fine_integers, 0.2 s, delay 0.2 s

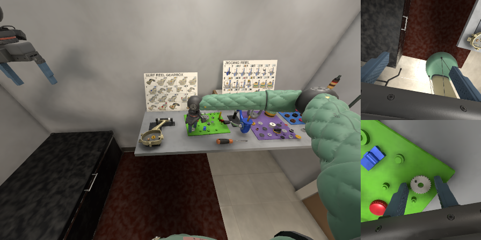R 722 -131 821, 0 0 -100, -73 68 -1, 48. L 603 499 1233, 0 0 -100, 0 -100 0, 110. Base. Head -4 41. Camera 128 -4 1426, 75 -5 -66, -7 -100 0
72237,-13052,82090,-12459,28809,-69,4763,60274,49853,123301,31416,8,-3,11000,0,0,0,-700,7238

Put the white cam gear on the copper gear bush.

72239,-13087,82078,-12442,28763,15,2487,60293,49848,123291,31419,7,1,11000,0,-2,-3,-692,7235
